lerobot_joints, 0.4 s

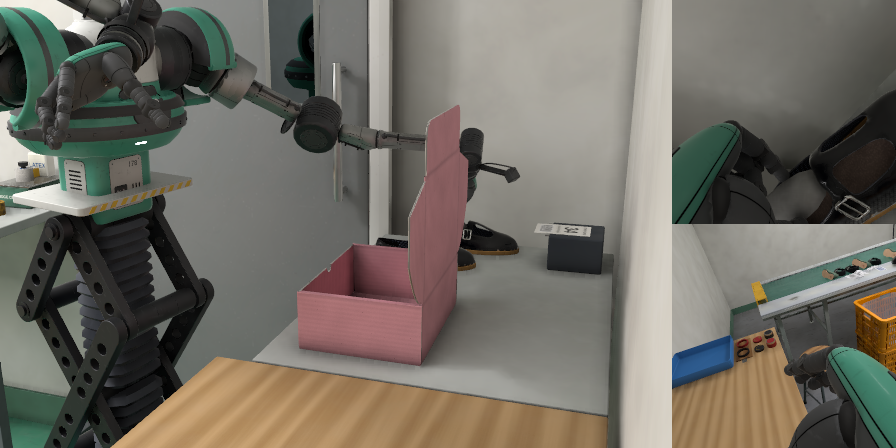R joints -9 139 17 133 -107 92 7, 426 -378 418, 72 -30 -62, -35 -94 5, 96, tips 15 -12 123, 21 106 124, 4 106 125, -13 107 122, -28 104 102. L joints 46 37 -13 40 -5 -98 73, 430 610 70, -34 -7 -94, 20 -98 0, 22, tips 14 -21 125, 14 -71 126, 7 -44 66, -10 -41 59, -22 -41 54. Torso joints 378. Base. Camera 1083 -966 531, -51 82 -27, 85 52 -1
{"right_j1.pos": -9.4, "right_j2.pos": 138.6, "right_j3.pos": 16.7, "right_j4.pos": 132.8, "right_j5.pos": -107.3, "right_j6.pos": 91.6, "right_j7.pos": 7.0, "right_grip.pos": 100, "right_thumb_x.pos": 14.9, "right_thumb_y.pos": -12.0, "right_thumb_z.pos": 123.1, "right_index_x.pos": 21.1, "right_index_y.pos": 105.7, "right_index_z.pos": 124.2, "right_middle_x.pos": 3.9, "right_middle_y.pos": 106.3, "right_middle_z.pos": 125.3, "right_ring_x.pos": -12.5, "right_ring_y.pos": 106.7, "right_ring_z.pos": 121.6, "right_little_x.pos": -28.1, "right_little_y.pos": 104.4, "right_little_z.pos": 102.2, "left_j1.pos": 45.5, "left_j2.pos": 36.8, "left_j3.pos": -13.0, "left_j4.pos": 40.0, "left_j5.pos": -4.9, "left_j6.pos": -98.1, "left_j7.pos": 73.1, "left_grip.pos": 23, "left_thumb_x.pos": 14.1, "left_thumb_y.pos": -20.7, "left_thumb_z.pos": 125.1, "left_index_x.pos": 14.4, "left_index_y.pos": -70.9, "left_index_z.pos": 125.8, "left_middle_x.pos": 6.6, "left_middle_y.pos": -43.9, "left_middle_z.pos": 66.4, "left_ring_x.pos": -9.7, "left_ring_y.pos": -41.0, "left_ring_z.pos": 59.0, "left_little_x.pos": -22.0, "left_little_y.pos": -40.8, "left_little_z.pos": 53.8, "t1.pos": 378.4, "forward.pos": 0.0, "left.pos": 0.0, "turn_left.pos": 0.0}

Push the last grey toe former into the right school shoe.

{"right_j1.pos": -9.4, "right_j2.pos": 138.6, "right_j3.pos": 16.7, "right_j4.pos": 132.8, "right_j5.pos": -107.3, "right_j6.pos": 91.6, "right_j7.pos": 7.0, "right_grip.pos": 100, "right_thumb_x.pos": 14.9, "right_thumb_y.pos": -12.0, "right_thumb_z.pos": 123.1, "right_index_x.pos": 21.1, "right_index_y.pos": 105.6, "right_index_z.pos": 124.2, "right_middle_x.pos": 3.9, "right_middle_y.pos": 106.3, "right_middle_z.pos": 125.3, "right_ring_x.pos": -12.6, "right_ring_y.pos": 106.7, "right_ring_z.pos": 121.6, "right_little_x.pos": -28.1, "right_little_y.pos": 104.3, "right_little_z.pos": 102.2, "left_j1.pos": 45.4, "left_j2.pos": 36.8, "left_j3.pos": -13.0, "left_j4.pos": 40.2, "left_j5.pos": -4.8, "left_j6.pos": -98.1, "left_j7.pos": 73.2, "left_grip.pos": 26, "left_thumb_x.pos": 14.1, "left_thumb_y.pos": -18.8, "left_thumb_z.pos": 125.1, "left_index_x.pos": 14.4, "left_index_y.pos": -72.8, "left_index_z.pos": 125.8, "left_middle_x.pos": 6.6, "left_middle_y.pos": -43.9, "left_middle_z.pos": 68.0, "left_ring_x.pos": -9.7, "left_ring_y.pos": -41.7, "left_ring_z.pos": 60.7, "left_little_x.pos": -22.0, "left_little_y.pos": -40.8, "left_little_z.pos": 54.7, "t1.pos": 378.4, "forward.pos": 0.0, "left.pos": 0.0, "turn_left.pos": 0.0}
